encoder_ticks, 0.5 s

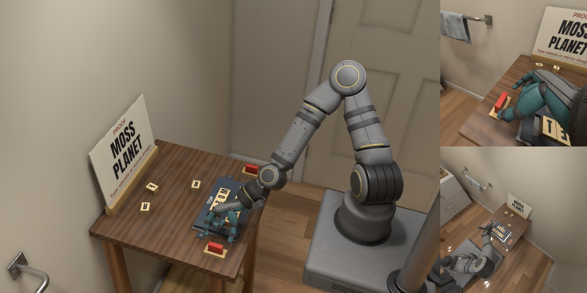R joints 62 49 67 142 11 -20 -18, 415 147 57, 0 59 -81, 100 0 0, 36, tips 12 5 105, 12 72 105, 6 36 62. Torso joints 579. Base. Camera 158 845 1021, 26 -71 -66, -94 -35 1
2759,2607,2809,3661,2175,1820,1838,36,12,5,105,12,72,105,6,36,62,579,0,0,2048

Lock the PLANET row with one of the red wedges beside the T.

2710,2643,2773,3649,2166,1781,1832,30,12,10,105,12,66,105,6,36,62,579,0,0,2048
